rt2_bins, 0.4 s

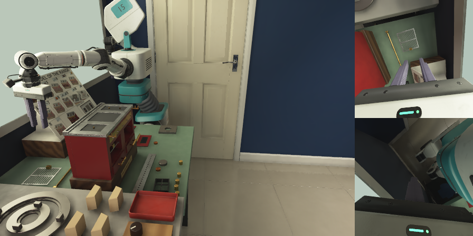R 250 -120 207, 0 0 -100, -71 71 0, 0. L 216 776 210, 7 -2 -100, 100 -6 7, 38. Base. Camera -447 1576 592, 11 -92 -38, -99 -12 -1

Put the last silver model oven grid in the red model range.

0 128 128 128 128 128 128 255 126 138 45 130 139 151 179 128 128 128
